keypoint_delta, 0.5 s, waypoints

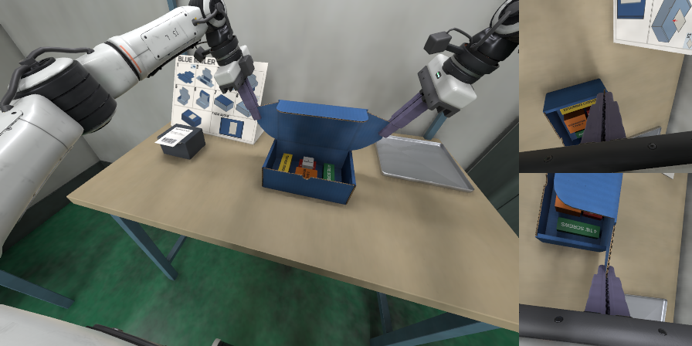R 335 246 440, -24 92 32, 27 -26 93, 2. L -8 247 540, 38 91 15, 27 -26 93, 2. Base. Head 15 42. Camera 419, 0 67 74, 100 0 0

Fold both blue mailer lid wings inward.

R484509468507491530515494517 L497508466496495521510492528
